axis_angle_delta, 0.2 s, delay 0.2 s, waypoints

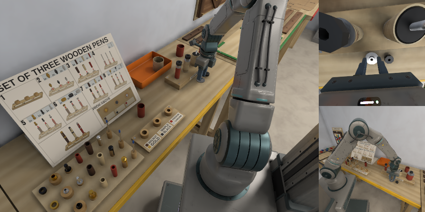R 166 -502 886, 0 0 -100, -44 -90 0, 30. Base. Camera 217 312 1495, 12 -67 -73, -97 -23 5

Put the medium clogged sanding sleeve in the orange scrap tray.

position: 2.2 -3.8 7.4; rotation: -0.17 -0.05 0.98 0.5; gripper: 5.4
base: 0.0 0.0 0.0
